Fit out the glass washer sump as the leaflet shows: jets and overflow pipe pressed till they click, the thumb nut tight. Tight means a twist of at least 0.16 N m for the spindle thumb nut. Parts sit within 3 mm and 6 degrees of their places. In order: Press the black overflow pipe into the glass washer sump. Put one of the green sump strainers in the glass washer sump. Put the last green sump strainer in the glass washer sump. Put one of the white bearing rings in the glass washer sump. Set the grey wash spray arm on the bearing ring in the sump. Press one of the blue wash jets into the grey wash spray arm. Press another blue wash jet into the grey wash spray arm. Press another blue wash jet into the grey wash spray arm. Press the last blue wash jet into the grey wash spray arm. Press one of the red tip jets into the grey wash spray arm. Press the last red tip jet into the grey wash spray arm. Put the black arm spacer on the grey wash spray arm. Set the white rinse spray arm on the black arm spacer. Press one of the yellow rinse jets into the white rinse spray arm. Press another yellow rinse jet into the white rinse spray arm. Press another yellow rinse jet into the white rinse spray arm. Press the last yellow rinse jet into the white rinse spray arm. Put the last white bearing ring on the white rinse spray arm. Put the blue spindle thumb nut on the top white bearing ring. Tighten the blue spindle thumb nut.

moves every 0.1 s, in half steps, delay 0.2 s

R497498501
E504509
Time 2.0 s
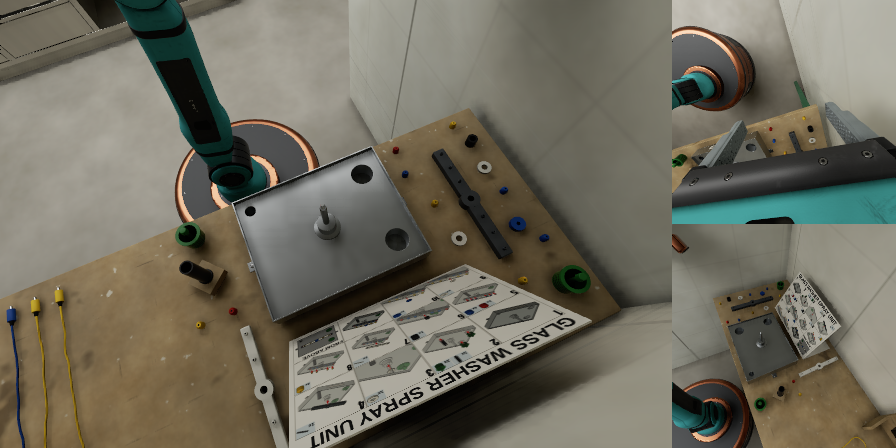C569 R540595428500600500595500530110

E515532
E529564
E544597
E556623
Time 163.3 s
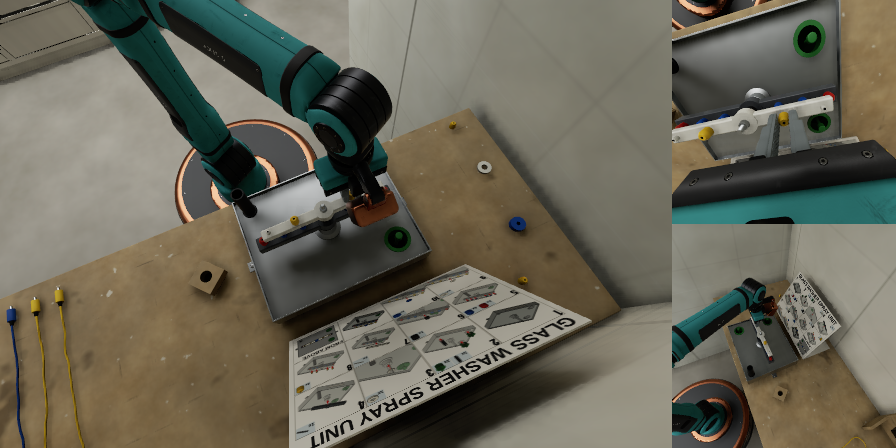C569 R499639316500600500591500541015

R497508501
R497496501
R498486499
R498484499
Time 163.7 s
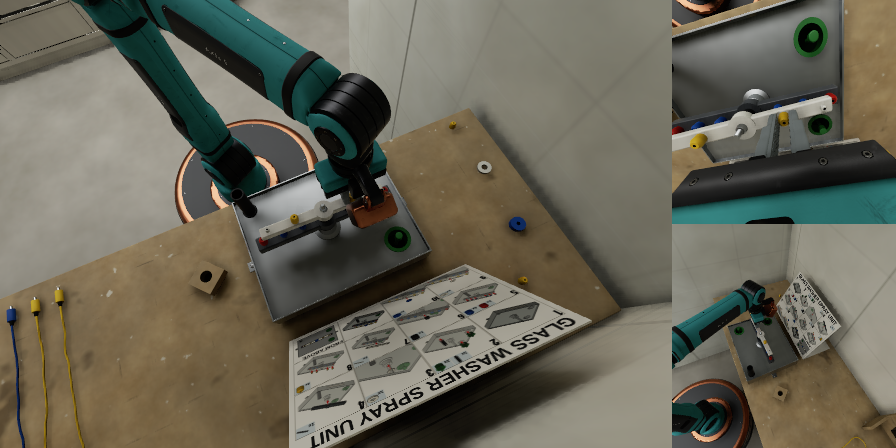C569 R499641317500600500591500541015

R497486501
hold
hold
hold
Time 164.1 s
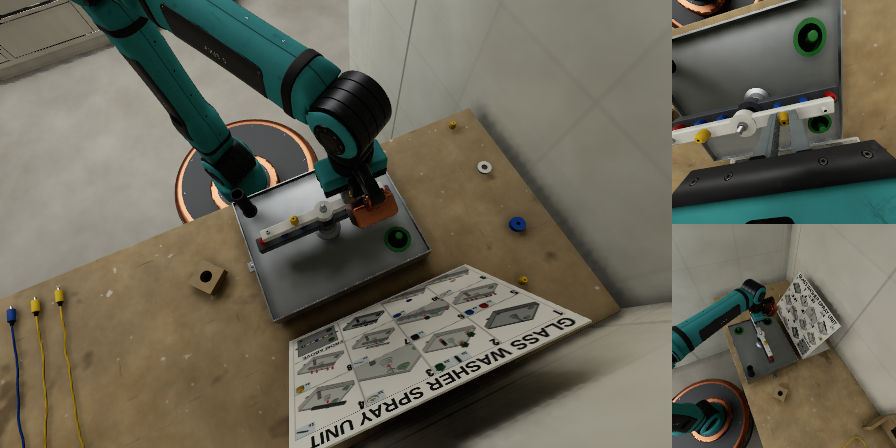C569 R499640316500600500591500541015

hold
R497500501
R497502501500500500515
R497502501500500500512
hold
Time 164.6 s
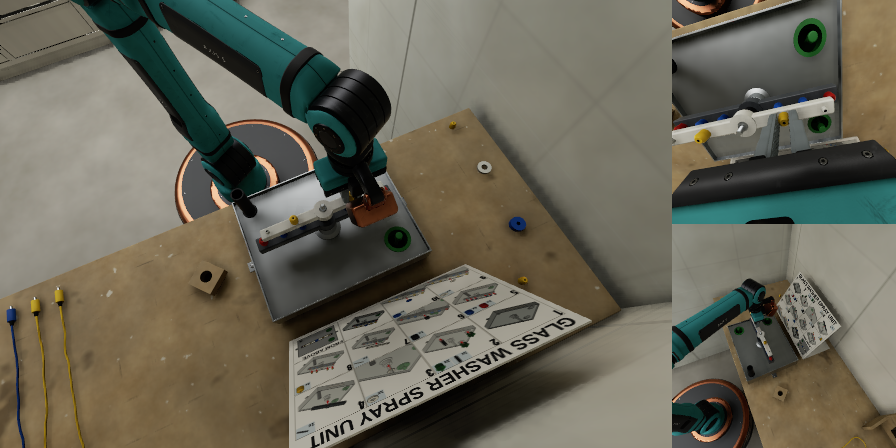C569 R499639316500600500591500541015

hold
R499498502
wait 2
R499484502
R501468503
R508452512
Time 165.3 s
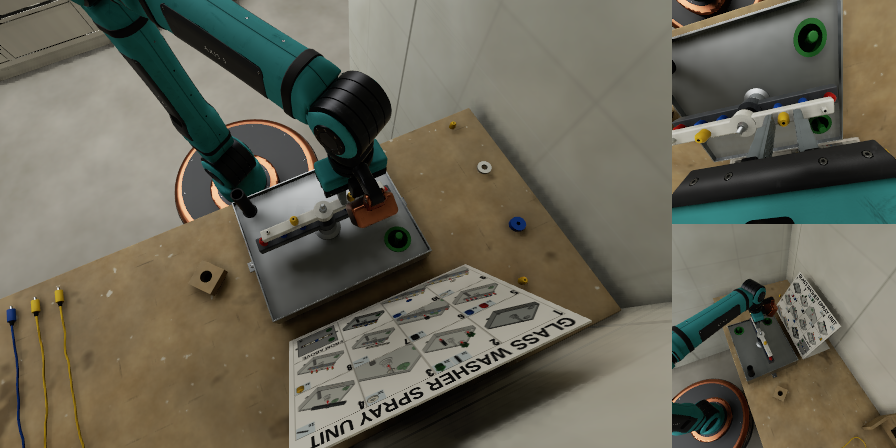C569 R499640316500600500591500541027

R518446523
R537460540
R554484557500500500509
R569510572
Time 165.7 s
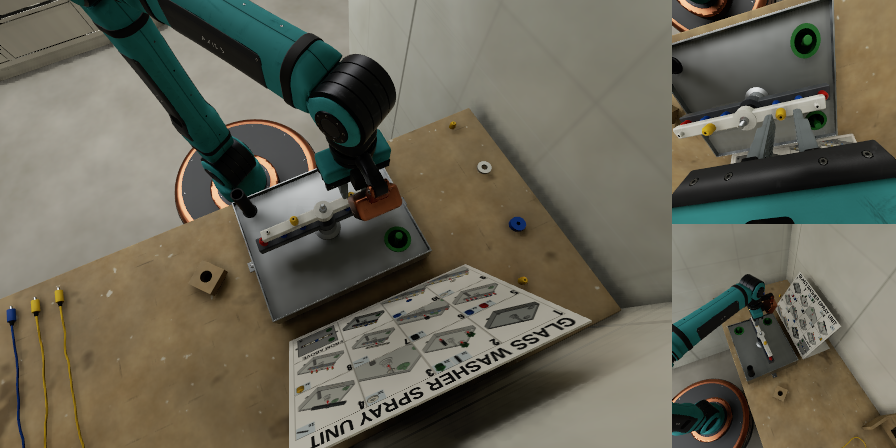C569 R501634318500600500591500541027

R579528583
R585540590
R588546592
R588548594
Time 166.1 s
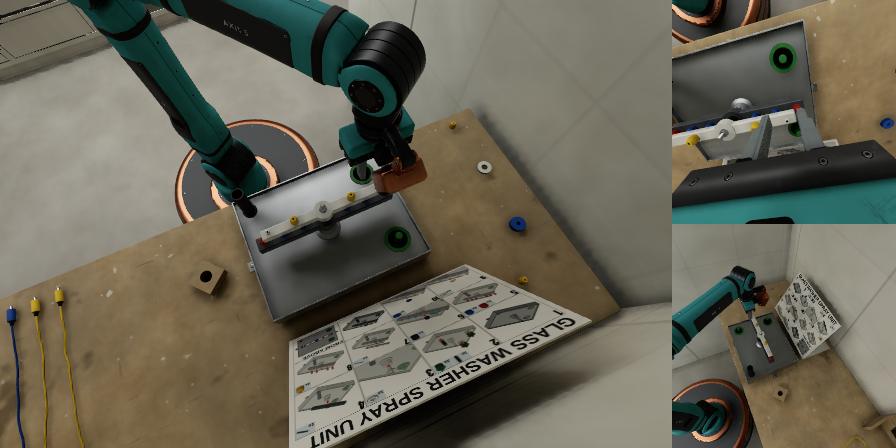C569 R511633328500600499591500541036

R586550593
R586552593
R587552591
R586552591
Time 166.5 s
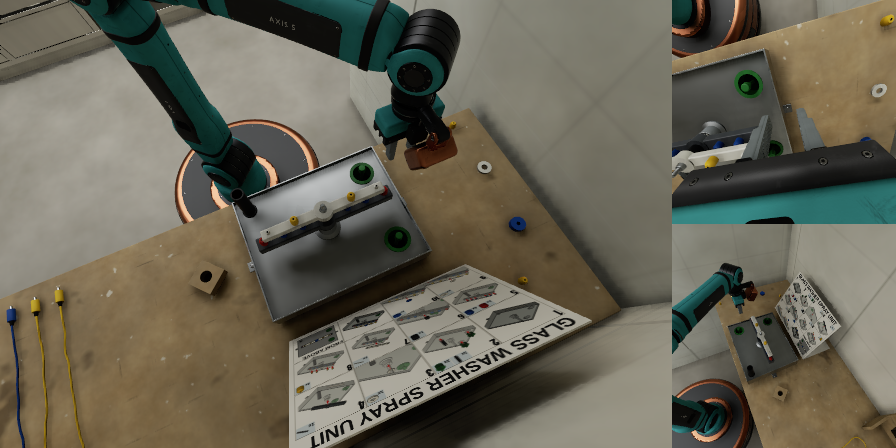C569 R526642344500600499591501541036

R587550591
R587552591
R587554591
R585554590
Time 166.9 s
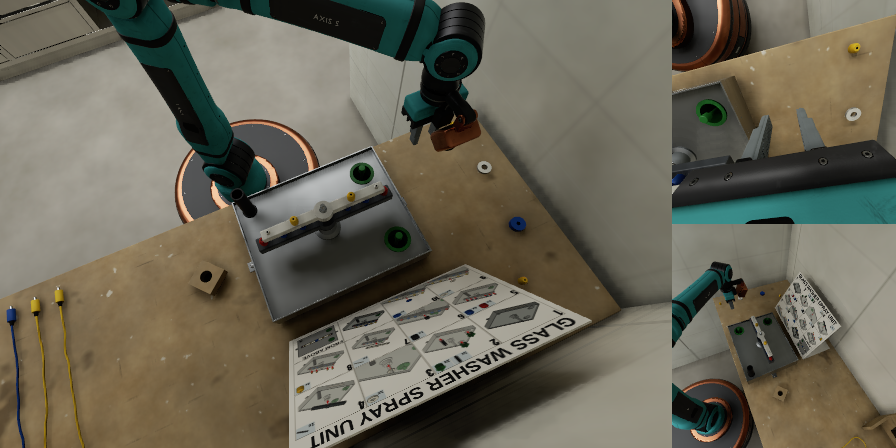C569 R541650359500600499591501541036

R584554588
R576554580
R565550570
R551538553
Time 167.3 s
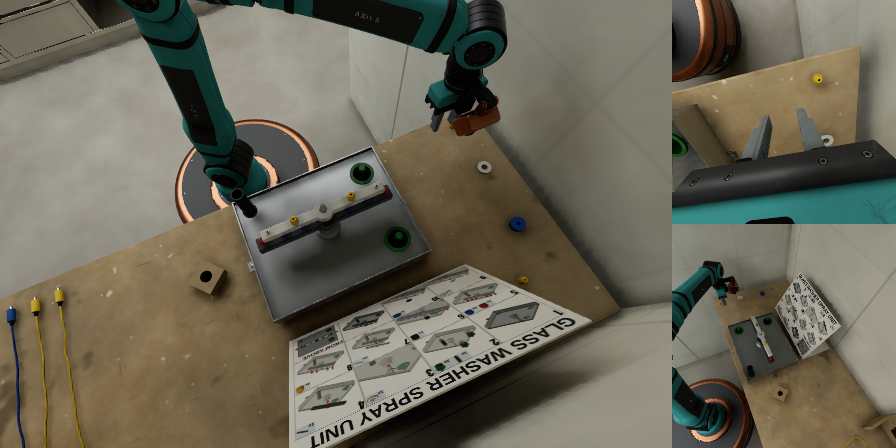C569 R556660374500600499591501541036

R534526537
R519514522
hold
hold
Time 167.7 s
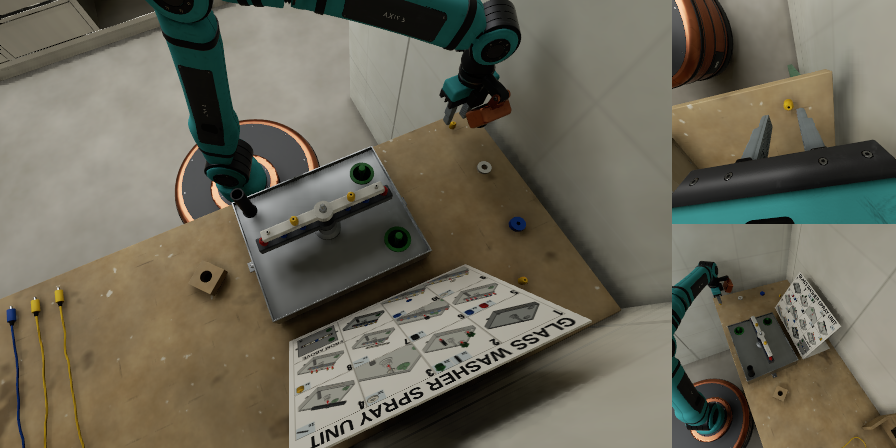C569 R566667383500600500591500541036

hold
R497512501
R497528501
R496538500
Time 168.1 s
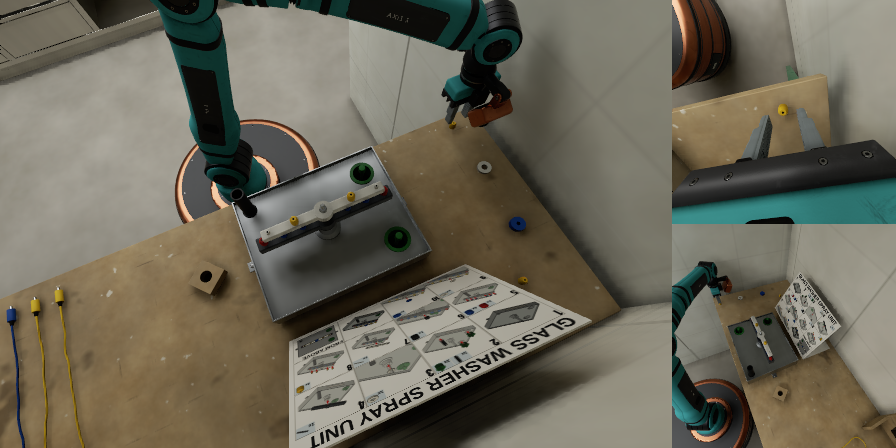C569 R567668385500600500591500541036

R498538499
R498526499
hold
hold
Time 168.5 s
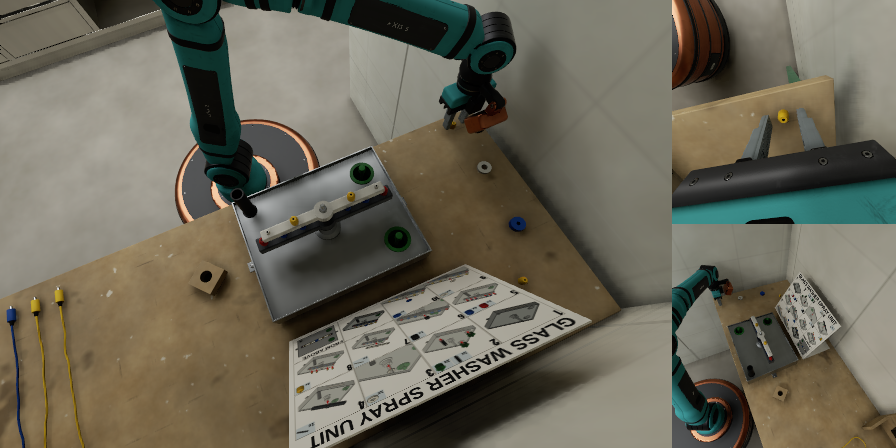C569 R567674385500600500591500541036

R497498501500500500464
hold
hold
hold
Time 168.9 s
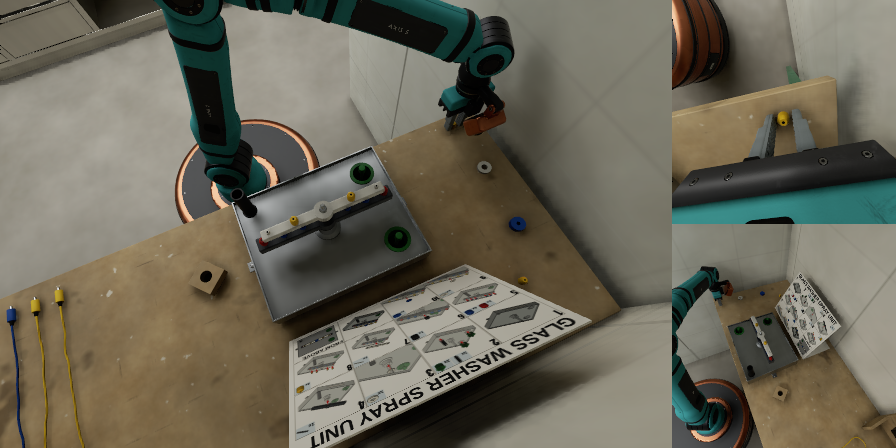C569 R567676384500600500591500541015

R497496501
R497490501
R497482501
R497472501
R497464501
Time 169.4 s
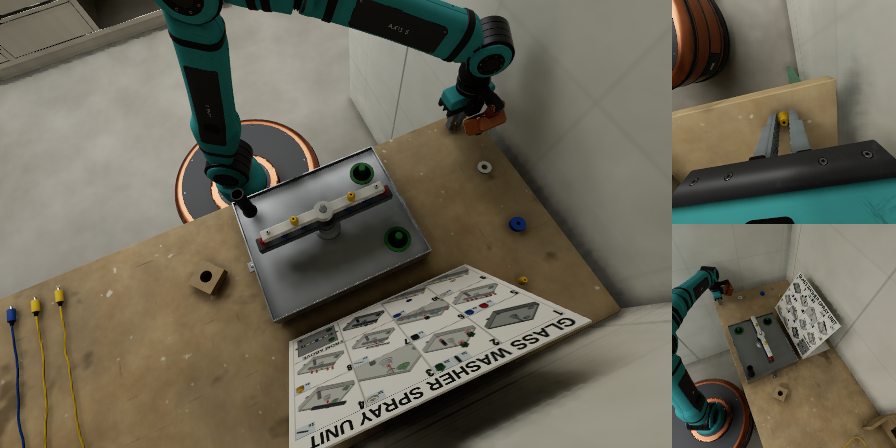C569 R567675384500600500591500541015

R497464501
R499466502
R499478502
hold
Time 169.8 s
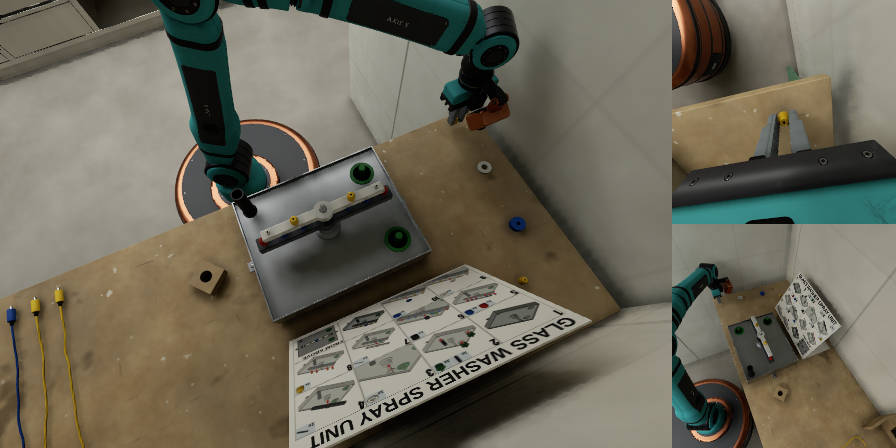C569 R567670384500600500591500541015

R497494501
hold
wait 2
R486490492
R473482482
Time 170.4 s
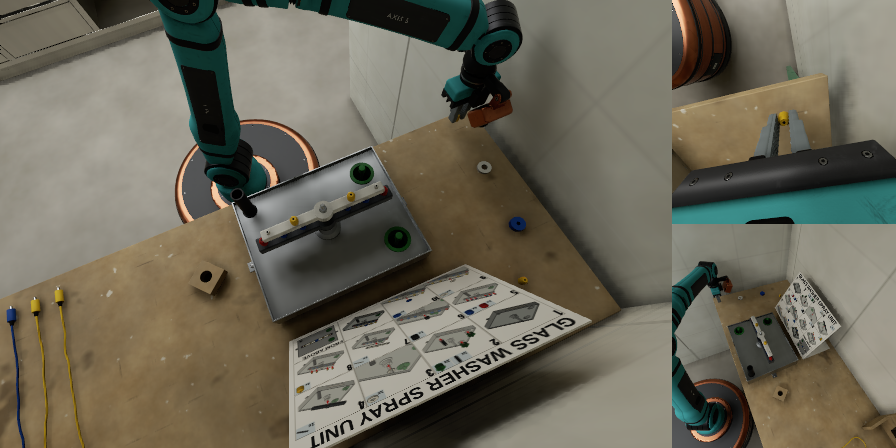C569 R567668384500600500591500541015

R452468465
R434460451
R416452437
R404448426
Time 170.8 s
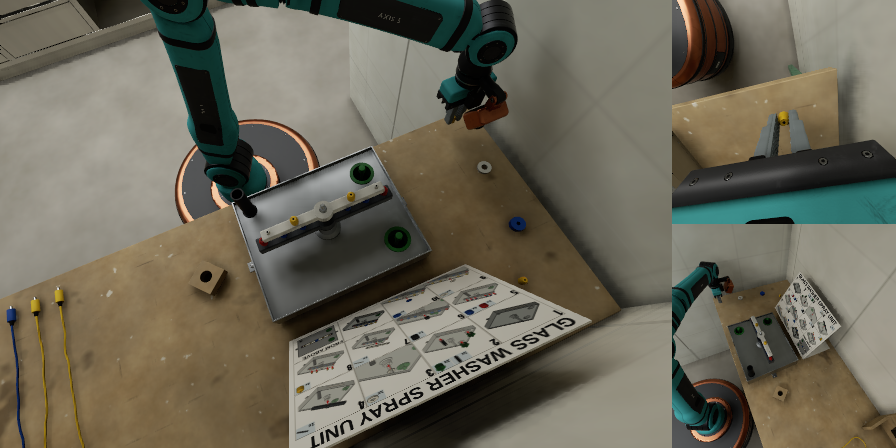C569 R562665381500600500591500541015

R397450422
R394452418
R393456415
R391458415
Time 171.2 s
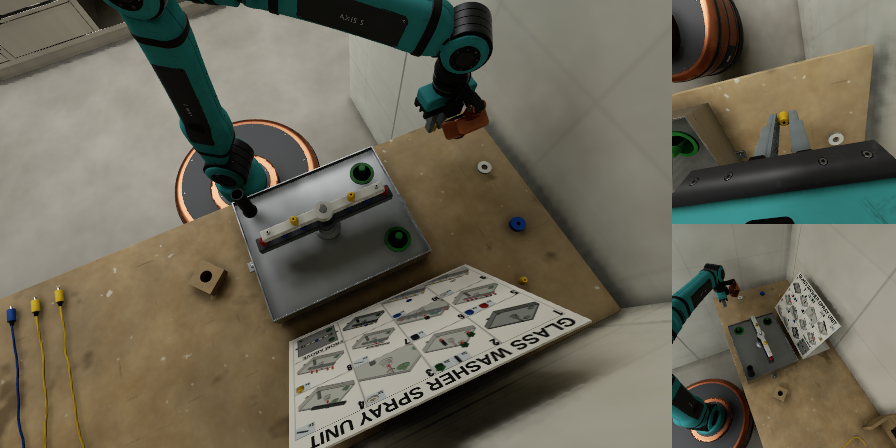C569 R546657368500600501591499540015

R391460416
R390458416
R391458416
R391458415
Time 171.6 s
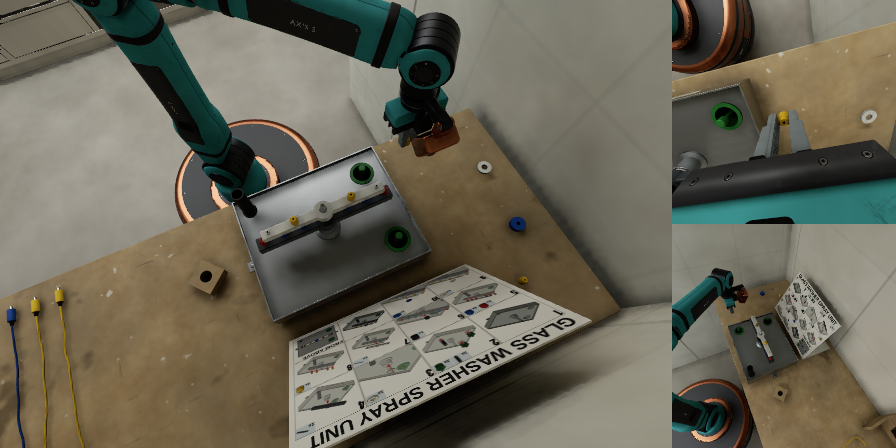C569 R529651354500600501591499540015

R391460415
R391460415
R391458415
R389458414
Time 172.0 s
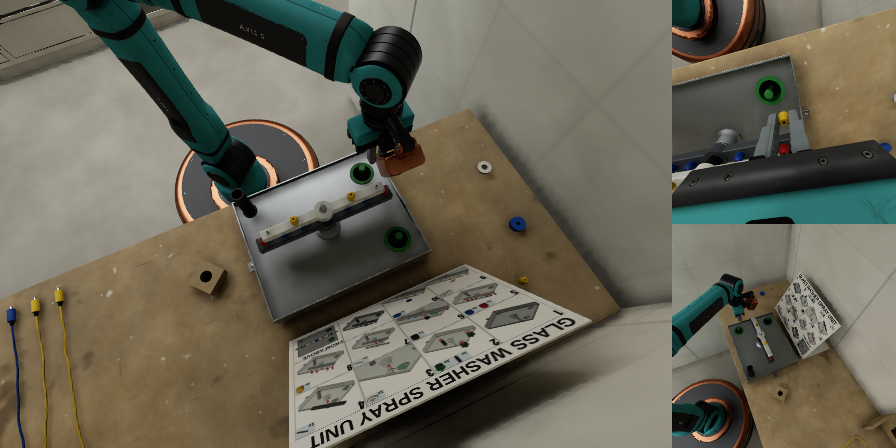C569 R511644340500600501591499540015

R389458414
R391458415
R391458415
R391458415
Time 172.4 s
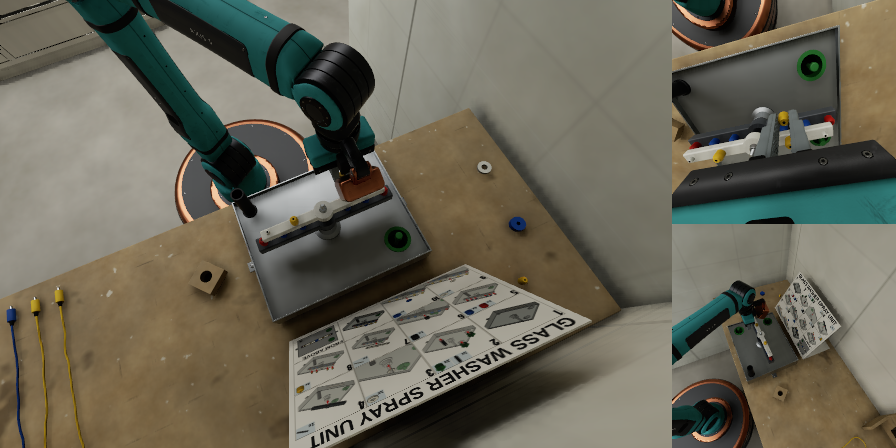C569 R493638325501600501591499541015

R389468414
R391478415
R399492422
R412504432
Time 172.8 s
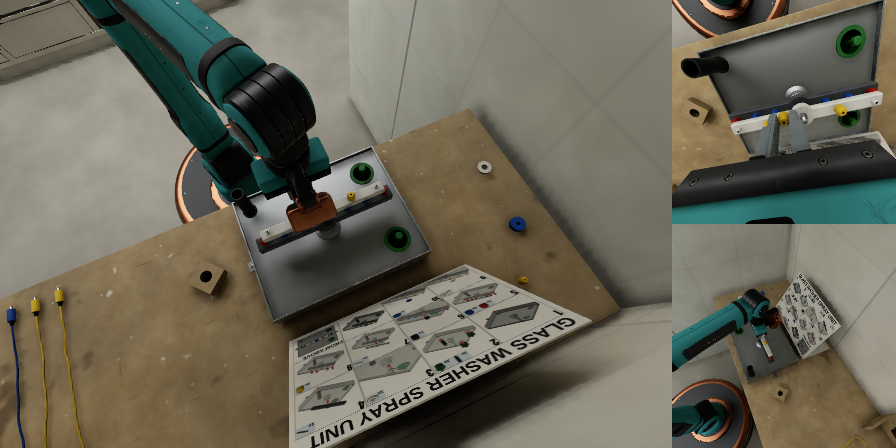C569 R475632311501600501591499540015

R437516450
R459522469
R479518484
hold
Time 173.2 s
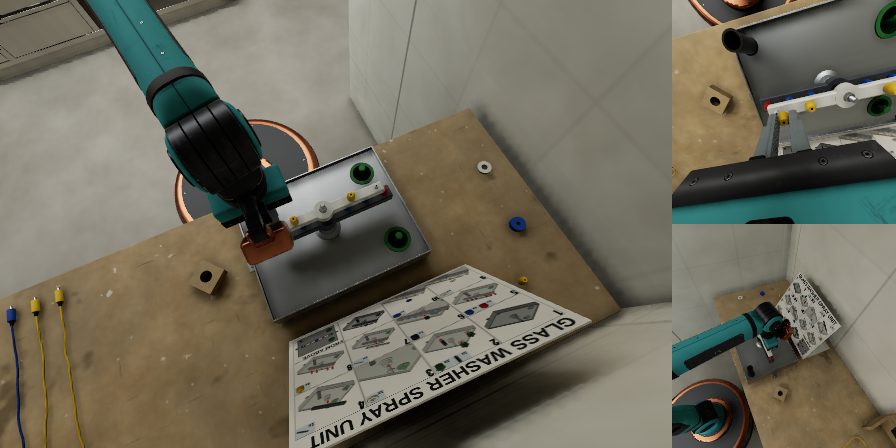C569 R461633300501600500591499540015

hold
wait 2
R500504500
R498510499
R498516499
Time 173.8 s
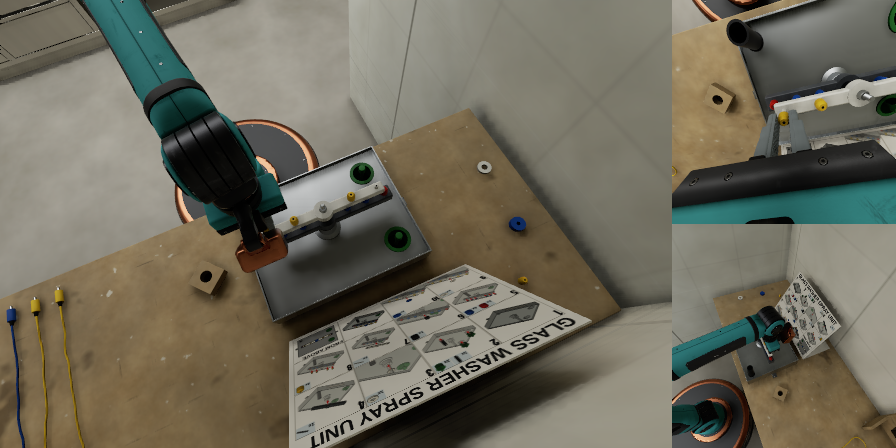C569 R459635298500600500591500541015

R497518501
R499518502
R499520502
R499528502
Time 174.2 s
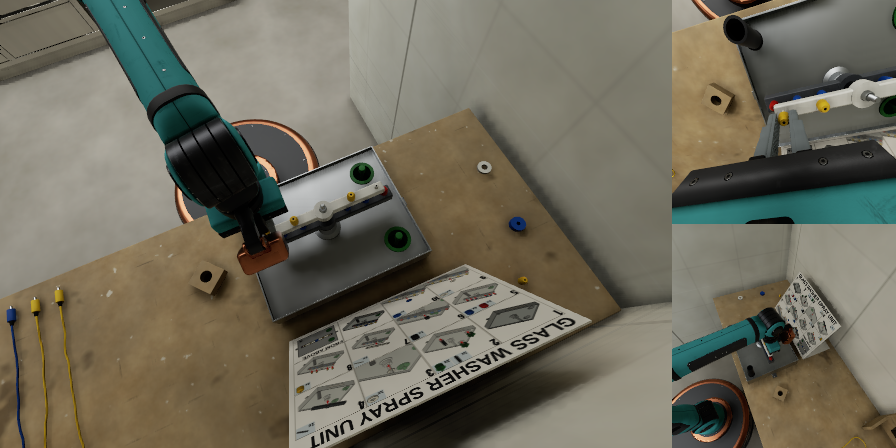C569 R459637298500600500591500541015

R499532502
R499526502
R499510502
R499490502
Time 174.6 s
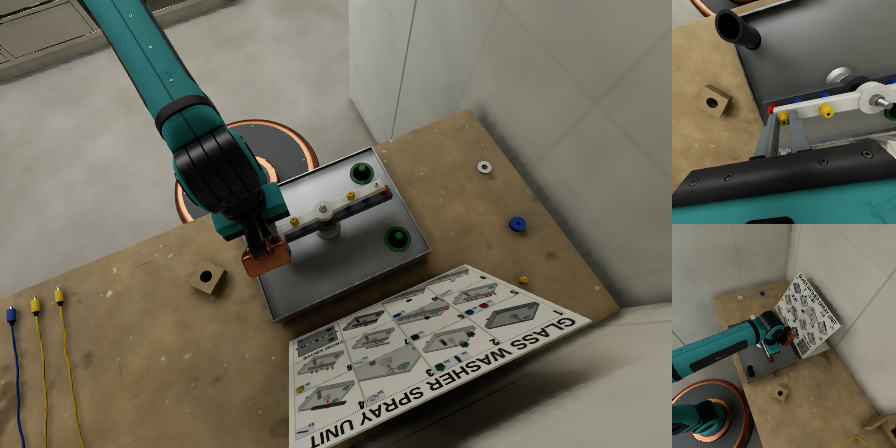C569 R459642298500600500591500541015

R497474501
R497472501
hold
hold
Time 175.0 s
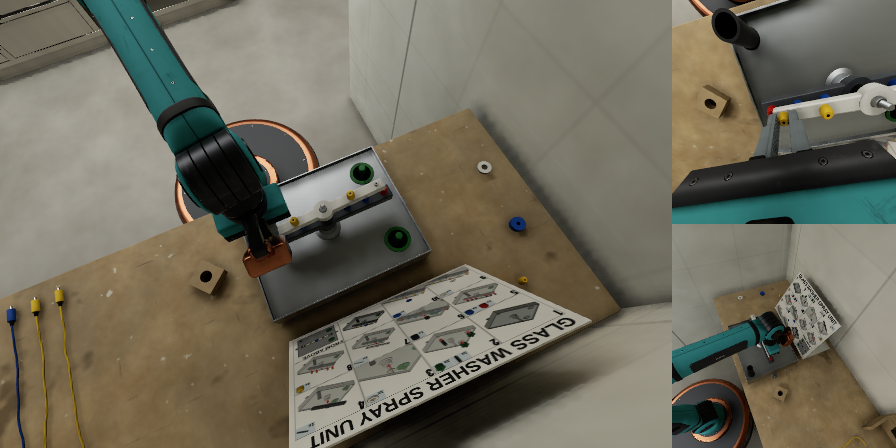C569 R459641298500600500591500541015

hold
hold
R499500502
R499502502500500500514
R499502502500500500512
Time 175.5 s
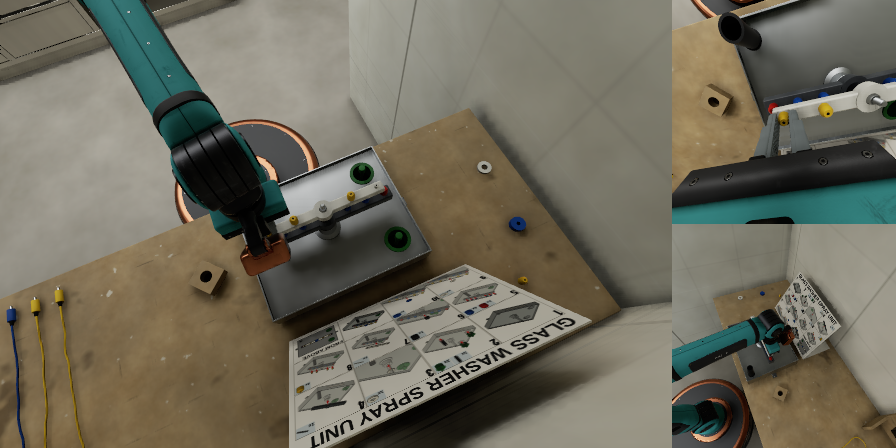C569 R459639298500600500591500541015

hold
hold
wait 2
R499482502
R502464501
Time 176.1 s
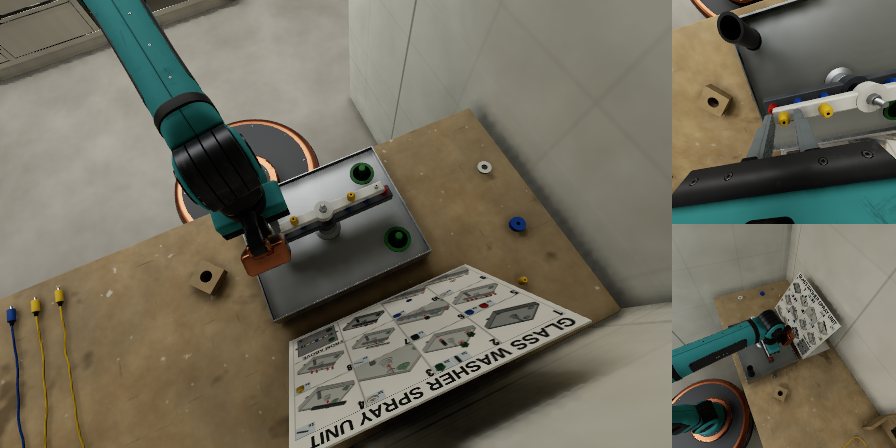C569 R459640298500600500591500541027

R518446499498504499500
R541440496496510498500
R576452492495518498500
R605466488491524496509
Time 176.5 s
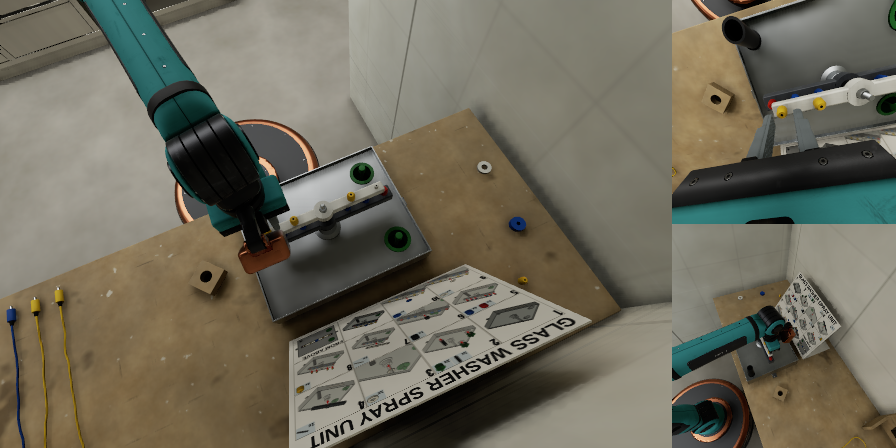C569 R461634298500600499592500539027

R626486484491528496500
R634498485489530496500
R638506485488530497500
R640508483486532497500
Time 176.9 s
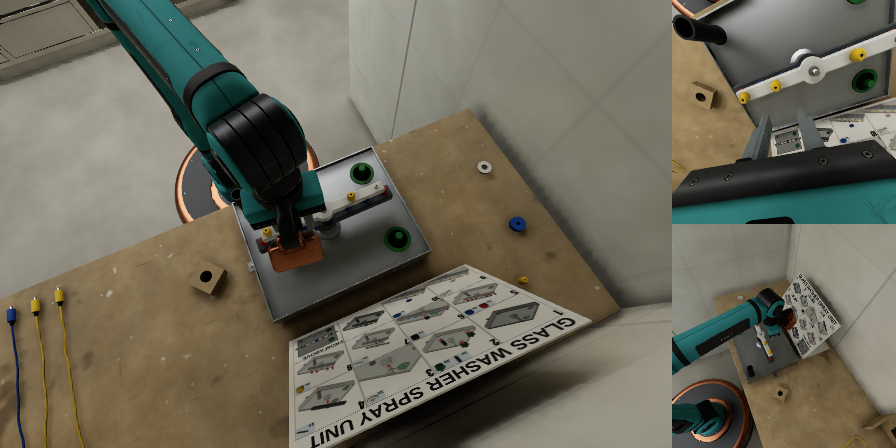C569 R478629296501600495596501526036

R640508484486532497500
R640510483488532496500
R640508485488532497500
R639508484488532497500
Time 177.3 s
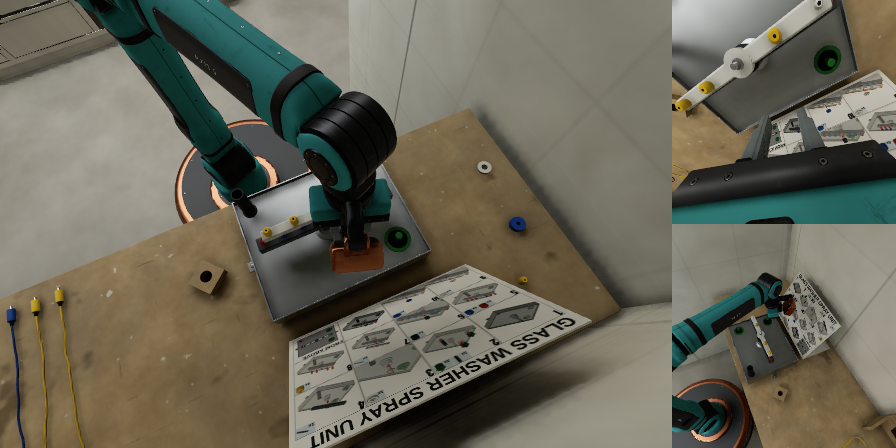C569 R502631293500599487600501508036

R638508483488530500500
R637508483488530500500
R637508483488530501500
R637508485488532502500
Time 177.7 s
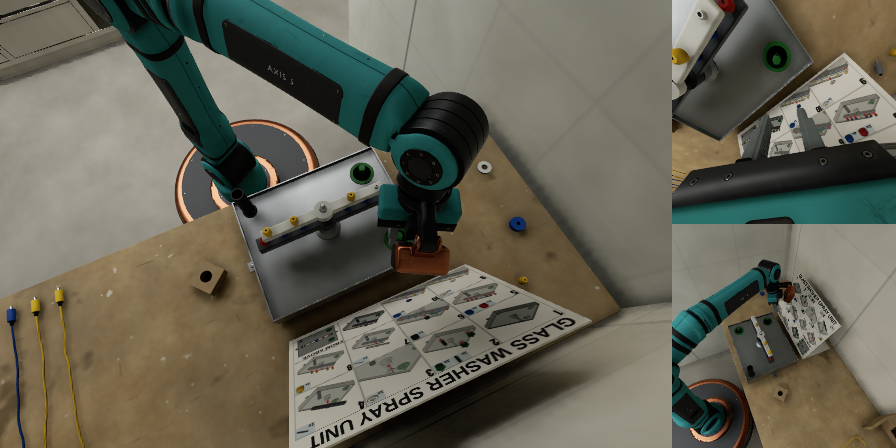C569 R526632290497598481599501490036

R635508485486532502500
R636508484486532501500
R635508484488532501500
R632508484489530504500
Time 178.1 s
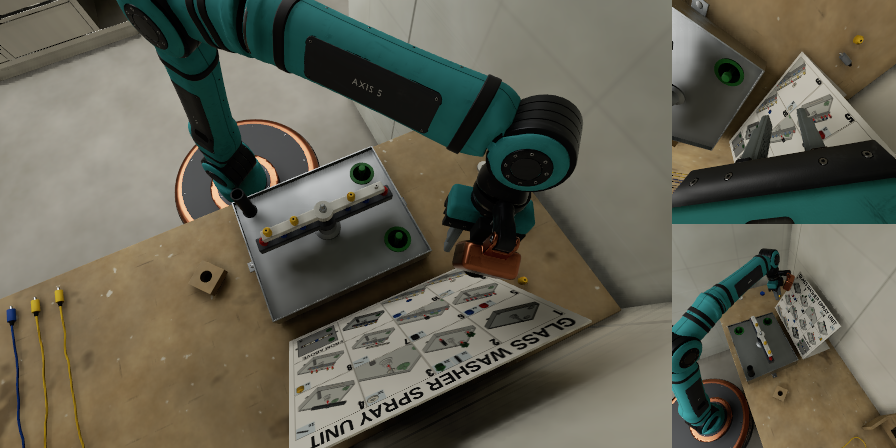C569 R549634287492596475596501471036

R620510484491528504500
R606516489491524504500
R588538489493522503500
R575566492495518503500
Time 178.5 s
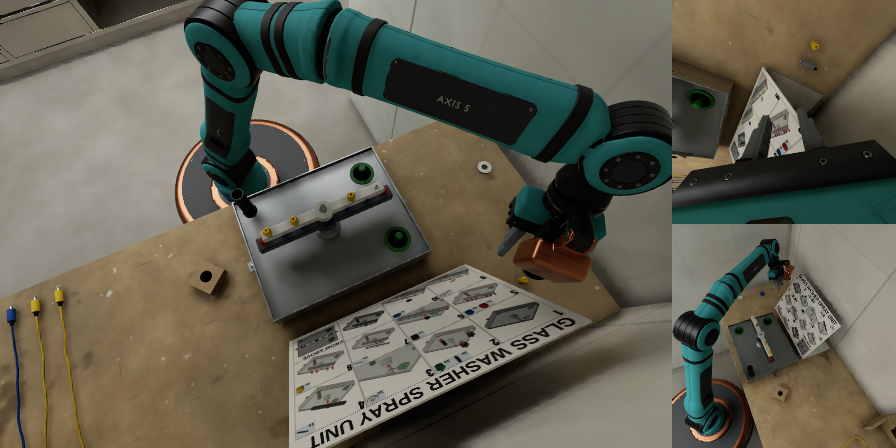C569 R571636284485594471589500455036

R562598492495514503500
R552614494495512503500
R543614497496510500500
R535604499497508499500
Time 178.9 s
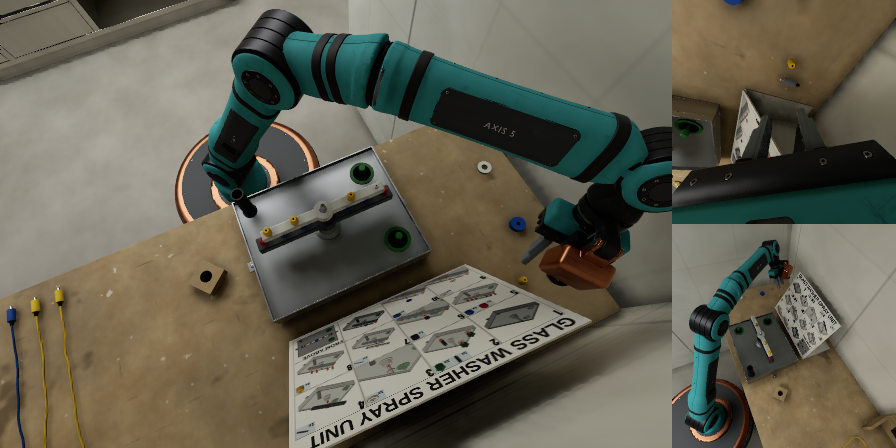C569 R584648282480593469584501446036

R525580498497506499500
R516558499498504501500
R507532500
hold
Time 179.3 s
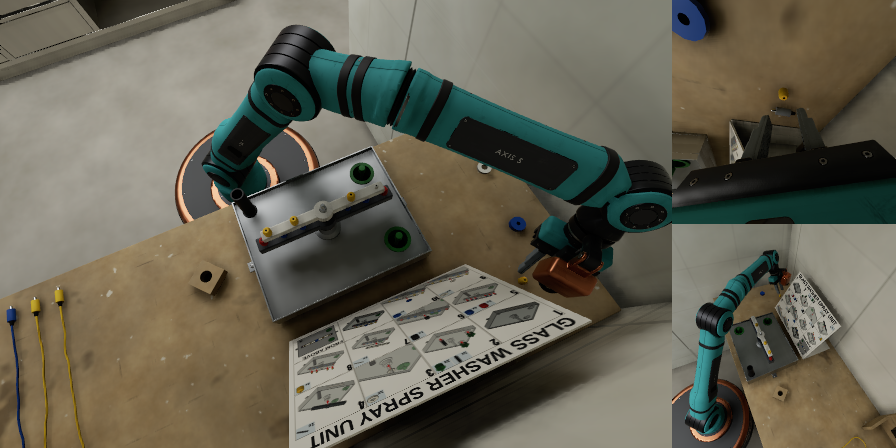C569 R590665281477592469581500442036

hold
hold
R498496501
hold
hold
R497494500
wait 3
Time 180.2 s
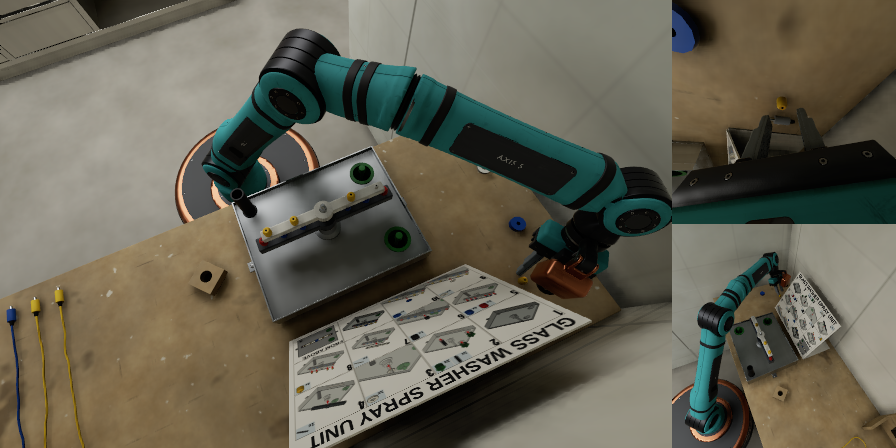C569 R591668281477592468581500441036

R497512502
R497528502
R498538501
R498538501
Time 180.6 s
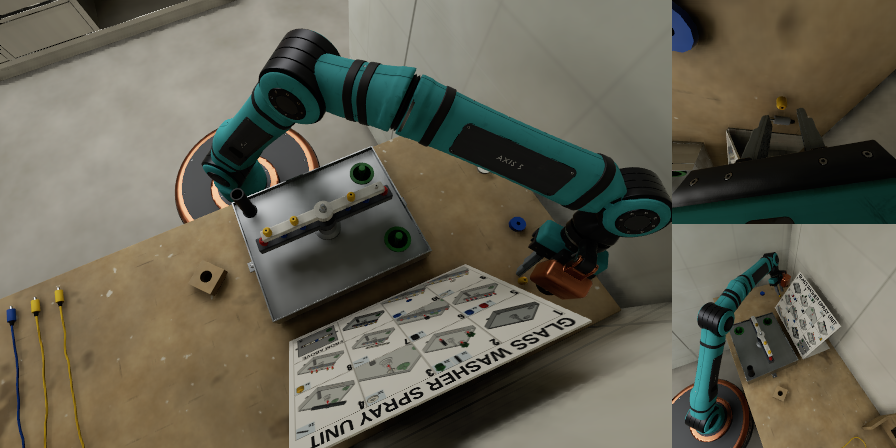C569 R591669281477592468581500441036

R498526501
hold
hold
R497496502500500500464
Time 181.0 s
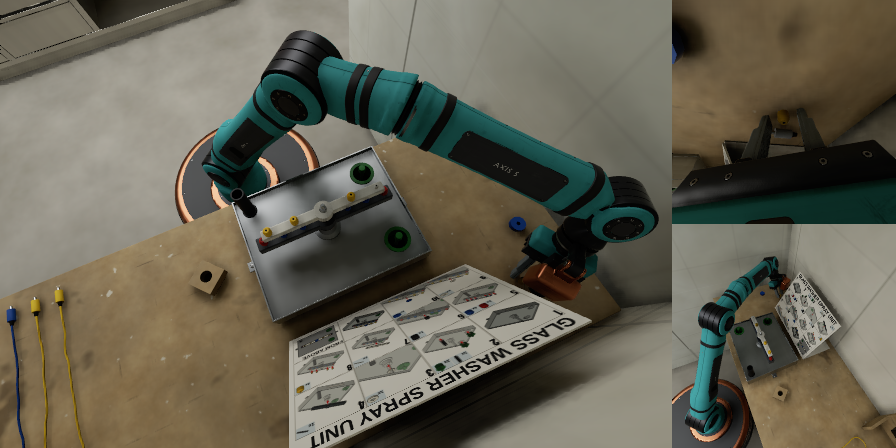C569 R591675281477592468581500441036

hold
hold
hold
hold
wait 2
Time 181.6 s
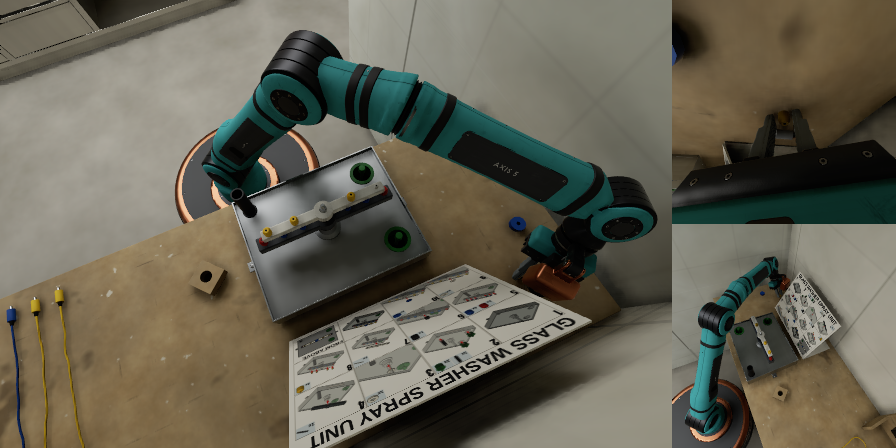C569 R591675281477592469581500441016

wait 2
R498490501
R498482501
R498470501
R498464501
R497462500
